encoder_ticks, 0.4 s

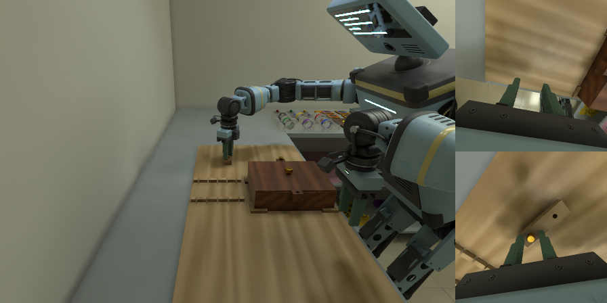R joints 108 35 -92 71 88 -83 -112, 606 -257 47, 0 1 -100, -51 -86 -1, 31. L joints 113 71 -83 134 94 -95 62, 356 299 141, 0 0 -100, -1 -100 0, 45. Torso joints 436. Base. Camera 663 809 511, -5 -92 -39, -100 5 2
3273,2442,1002,2857,3045,1099,769,31,3330,2859,1101,3572,3119,971,2755,45,436,0,0,2048

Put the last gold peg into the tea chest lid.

3273,2442,1002,2857,3045,1098,763,0,3330,2859,1101,3572,3119,971,2755,45,436,0,0,2048
